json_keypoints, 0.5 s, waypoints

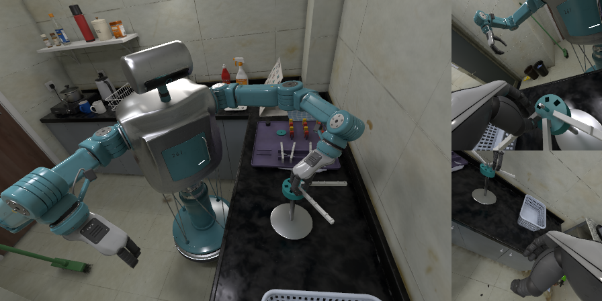R 489 -309 312, -24 -9 -97, 84 47 -26, 52, tips 15 14 124, 21 80 125, 4 80 125. L 592 196 236, -1 -3 -100, 12 99 -3, 12, tips 14 -33 125, 24 -59 126, 6 -61 125. Base. Camera 858 -181 766, -69 36 -62, 55 82 -14
{"right": {"points": [518.8, -297.9, 428.2, 459.2, -325.9, 321.6, 519.7, -292.0, 303.1], "thumb": [14.9, 13.5, 124.1], "index": [21.1, 80.2, 125.3], "middle": [4.1, 80.4, 124.9]}, "left": {"points": [592.4, 199.7, 356.4, 593.5, 211.3, 235.9, 589.8, 179.9, 237.0], "thumb": [14.4, -33.1, 124.7], "index": [24.4, -58.6, 125.7], "middle": [6.0, -60.8, 125.2]}, "base": [0.0, 0.0, 0.000]}

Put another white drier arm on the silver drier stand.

{"right": {"points": [518.7, -297.9, 428.2, 459.1, -326.0, 321.6, 519.7, -292.0, 303.1], "thumb": [14.8, 13.7, 124.0], "index": [21.1, 79.9, 125.0], "middle": [4.1, 80.5, 124.8]}, "left": {"points": [575.7, 213.1, 405.8, 577.5, 228.3, 285.1, 573.1, 188.6, 286.7], "thumb": [15.4, -29.5, 124.7], "index": [24.3, -64.7, 125.7], "middle": [6.0, -64.8, 125.2]}, "base": [0.0, 0.1, 0.000]}
